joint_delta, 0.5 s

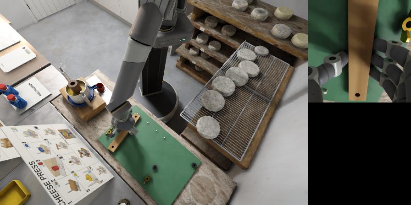R joints 26 53 -16 93 11 42 76, 525 -356 31, 0 0 -100, -77 -64 0, 39, tips 0 -32 176, 30 30 178, 0 30 178, -30 30 178. Torso joints 906. Base. Camera 827 -331 856, -44 19 -88, 31 95 5

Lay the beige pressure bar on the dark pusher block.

R496479494508492515495481t500518494i500488498m500489498r500489498 B500500500
